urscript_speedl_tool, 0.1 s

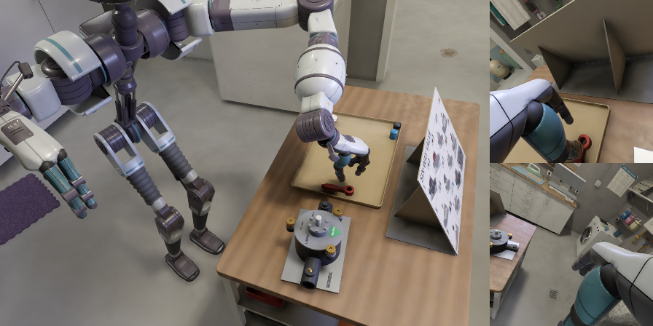R -408 502 491, 0 100 0, 77 0 -64, 119, tips 21 -14 152, 30 130 154, 6 130 155. L 227 891 829, 0 100 -1, -93 -1 -37, 20, tips 21 -30 153, 22 -86 155, 8 -55 93. Base. Camera 1795, -8 69 72, 99 12 0

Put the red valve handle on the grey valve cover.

speedl(in_tool([0.000, 0.000, 0.000, 0.00, 0.00, 0.00]), a=5) # right
rq_move(0) # right
set_thumb([0.000, 0.000, 0.000]) # right
set_index([0.000, 0.000, 0.000]) # right
set_middle([0.000, 0.000, 0.000]) # right
speedl(in_tool([-0.012, -0.017, 0.003, 0.02, 0.06, -0.35]), a=5) # left
rq_move(208) # left
set_thumb([0.000, 0.000, 0.000]) # left
set_index([0.000, 0.000, 0.000]) # left
set_middle([0.000, 0.000, 0.000]) # left
set_base([0.000, 0.000, 0.00])
